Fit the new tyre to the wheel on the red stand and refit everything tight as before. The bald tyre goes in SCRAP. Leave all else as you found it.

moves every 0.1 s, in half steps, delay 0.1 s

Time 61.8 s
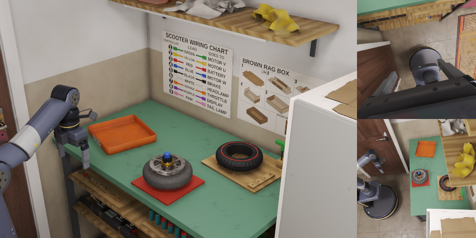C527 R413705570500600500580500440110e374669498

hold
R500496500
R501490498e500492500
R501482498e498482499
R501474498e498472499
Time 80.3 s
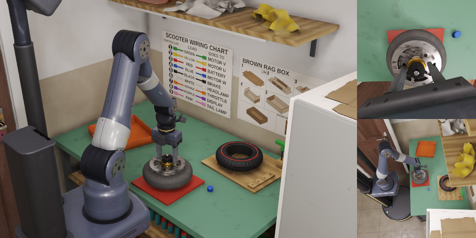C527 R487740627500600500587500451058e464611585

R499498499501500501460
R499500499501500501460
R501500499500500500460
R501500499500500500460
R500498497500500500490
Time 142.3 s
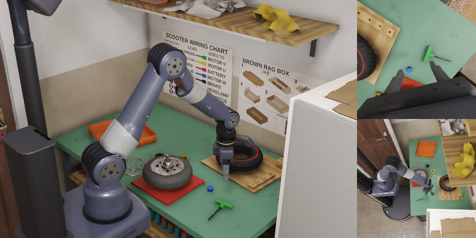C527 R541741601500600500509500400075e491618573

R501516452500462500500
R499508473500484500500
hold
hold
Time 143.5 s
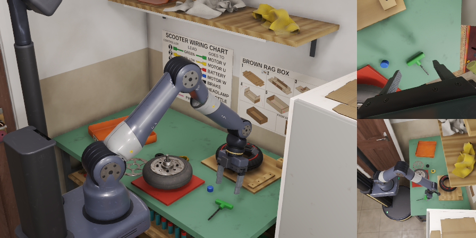C527 R543751594480594473565492424086e502631580

R501516507474470536500
R501522507480476531500
R503524506484484524500
R500516503491492514500
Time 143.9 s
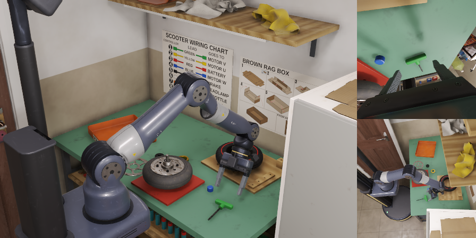C527 R543755596466581452580498440086e510647589

hold
R499498499
hold
hold
hold
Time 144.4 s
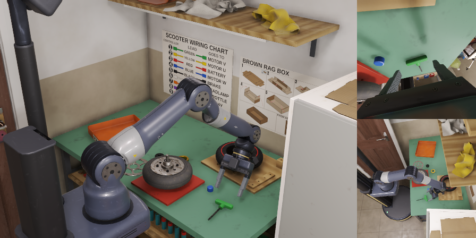C527 R543756597464578450581500442086e511653591

R492518486
R485534473500502500500
R483536472
R488526479
R490518487
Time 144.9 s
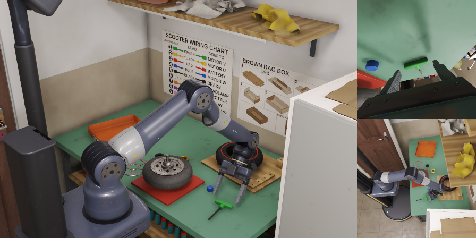C527 R541763592463578450581500441086e513654590

R494512491
R496506496
R496502496
R497500497
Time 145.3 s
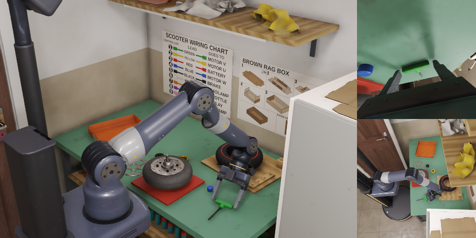C527 R540765591463578450581500441086e513655590

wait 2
R499498499500500500460
R499498499500500500460
R500500500500500500460
hold
R499498499
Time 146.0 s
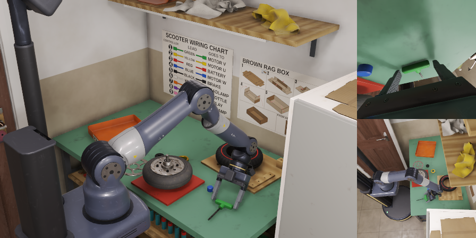C527 R540765591463578450581500441086e513655590

R499498499501500499460
R499498499501500499490
R499498499500500500490
R499498499500500500490
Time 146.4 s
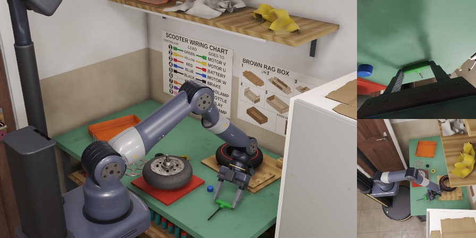C527 R540765591464579450581500441071e513655590

R499498499500500500500
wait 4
R499492499
R499480499
R499460499
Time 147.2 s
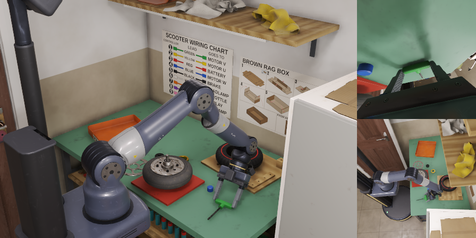C527 R539764591463579450581500441071e513654590

R499444499
R499430499
R497428497
R497452497
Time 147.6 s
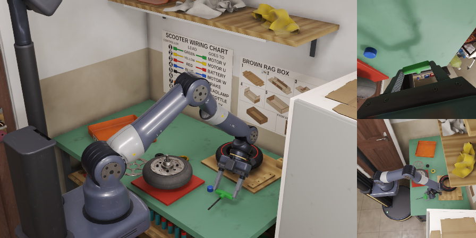C527 R540752591464579450581500441071e510647588

hold
hold
hold
R511494511499504493500
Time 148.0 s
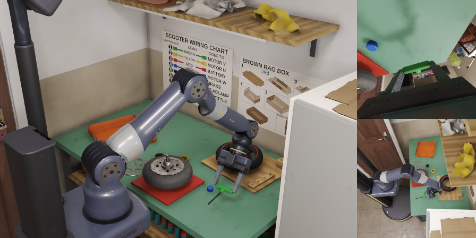C527 R539748591463579450581500441071e508643587

R525490526497508483500
R542484540498514469500
R552478547496520456500
R552474547498524446500
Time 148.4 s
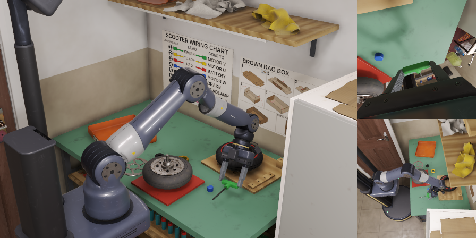C527 R547746597473583451574485434071e507643589

R546476542499526439500
R542478534502528439500
R539480532505530439500
R538482530509530438500
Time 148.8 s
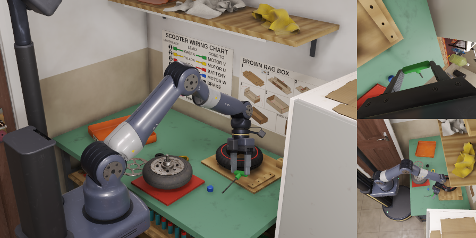C527 R557741606501588453546458422071e502639591

R536480529512530438500
R536478529516530439500
R536478529519530439500
R535478530520528441500
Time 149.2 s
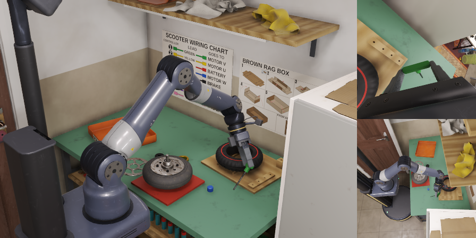C527 R565737613532585458506454411071e497634593

R538476533523528441500
R541474536526526444500
R546472542529522444500
R550474549527518451500
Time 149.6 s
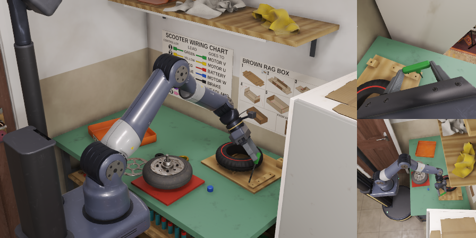C527 R574732621558573463472475407071e493634596

R550478549524516459500
R538492536516510473500
R521506519507504485500
R508506509504502493500
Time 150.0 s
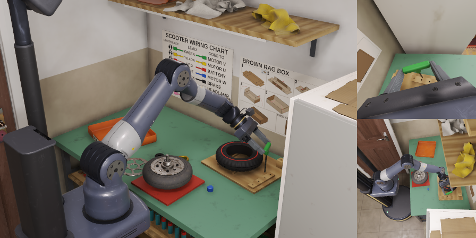C527 R583730630572561467459498409071e494640601

R501502501
hold
hold
hold
hold
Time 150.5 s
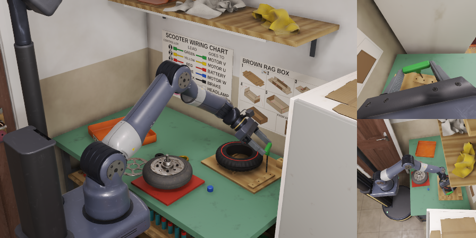C527 R584730631573560467459500409071e495642602

R500498497
hold
R500498497
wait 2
R496510499503498503500
R493520501504498507500
R494524500
R499522499501500501500
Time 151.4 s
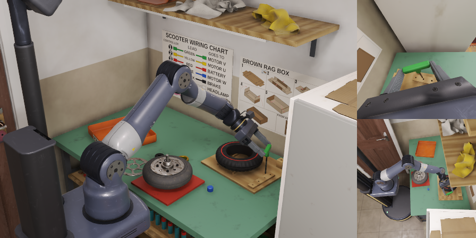C527 R583733631571563469460500408071e495642601

R500520497
R500514497
R499508499
hold
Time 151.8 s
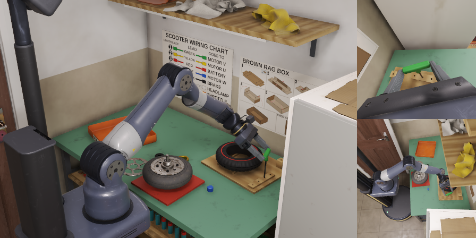C527 R583737631571563469460500409071e497644602

hold
R499498499501500501500
hold
R500500497503500503500
R506504489511500506500
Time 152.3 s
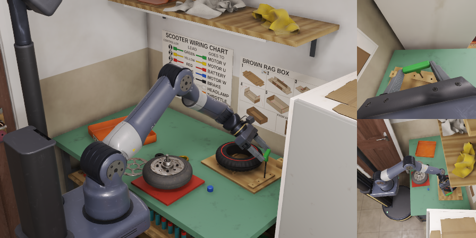C527 R583738631571563469460500409071e497644602

R510508482518500510500
R509506483514500509500
R503500492506500503500
hold
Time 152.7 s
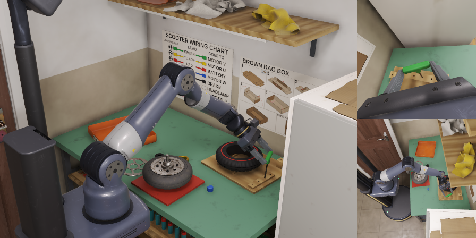C527 R585739628567569475459506409071e498642599

hold
R499500499
R499502499
hold
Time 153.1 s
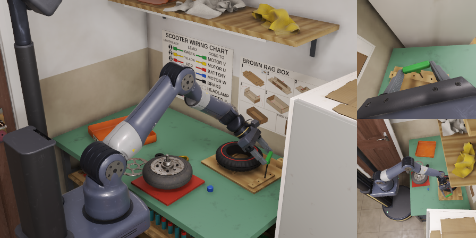C527 R585739628568569475459507409071e498642599

hold
R500500497500500500515
hold
hold
hold
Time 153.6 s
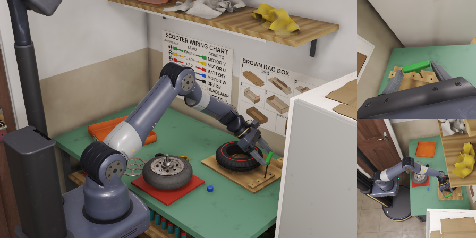C527 R585740628567569475459507409081e498642599

R499498499
hold
hold
R499482499
R499464499500498503500
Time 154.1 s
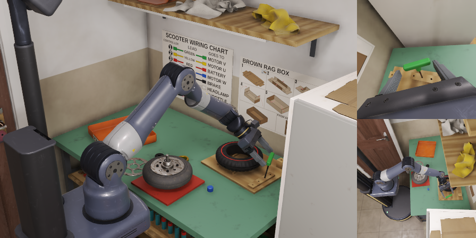C527 R585739628567569475459507409086e498642599

R500454497496490510500
R500456494491480520500
R501470493487468532500
R504486490484458541500
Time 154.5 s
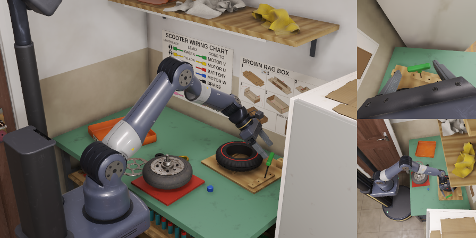C527 R585730628562575479469499405086e497637595

R506496492485450542500
R504498493488446539500
R501498493491444540500
R500500494493442538500
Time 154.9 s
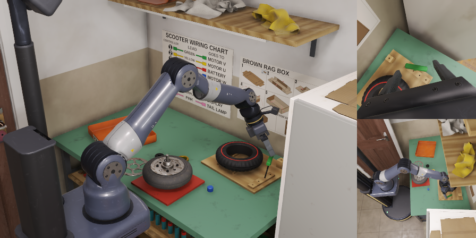C527 R586730626543590490509485402086e500635589

R500500494498440535500
R500500494501440533500
R500498494505438531500
R500500494508438528500
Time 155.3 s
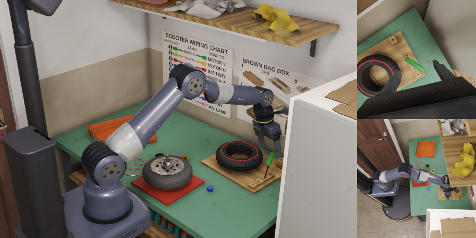C527 R586730626520598503553492416086e506638584

R503500492512438527500
R504502490515440524500
R503512492515448519500
R500518494514458514500
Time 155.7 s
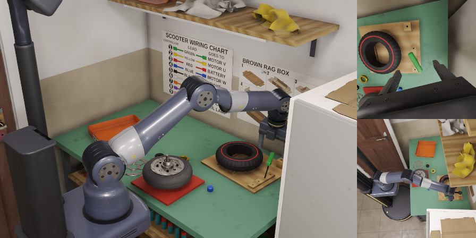C527 R587730624496599516584512447086e514647580

R499512496508476509500
hold
hold
R499498499500500500500
hold
